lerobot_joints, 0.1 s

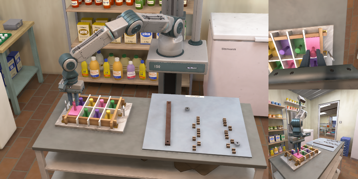R joints 28 65 -28 56 28 66 -50, 581 -438 104, 0 0 -100, -5 -100 0, 18. Torso joints 423. Base. Camera 1835 69 1009, -83 -14 -54, -14 99 -3
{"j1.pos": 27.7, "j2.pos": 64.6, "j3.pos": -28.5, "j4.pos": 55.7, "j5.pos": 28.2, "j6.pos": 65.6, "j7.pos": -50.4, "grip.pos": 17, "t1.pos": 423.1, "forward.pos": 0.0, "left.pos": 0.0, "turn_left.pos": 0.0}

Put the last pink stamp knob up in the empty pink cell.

{"j1.pos": 27.8, "j2.pos": 64.9, "j3.pos": -28.3, "j4.pos": 55.8, "j5.pos": 28.3, "j6.pos": 65.1, "j7.pos": -50.5, "grip.pos": 0, "t1.pos": 423.1, "forward.pos": 0.0, "left.pos": 0.0, "turn_left.pos": 0.0}
